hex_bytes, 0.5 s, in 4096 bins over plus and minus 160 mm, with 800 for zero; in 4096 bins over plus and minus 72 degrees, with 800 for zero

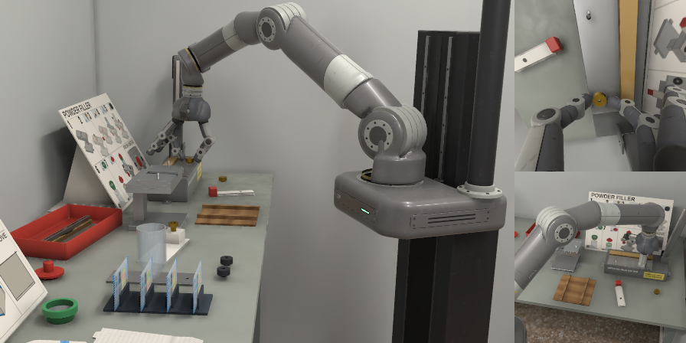R -195 394 1961, -5 100 1, -98 -5 21, 26, tips 0 -26 176, 30 112 167, 0 24 178, -30 110 169. Base. Camera 493, 0 22 98, 100 -2 0

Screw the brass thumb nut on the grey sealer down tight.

7FE7F97FA80182C4CBC9280080080080088778B8008117FF800899781800800800
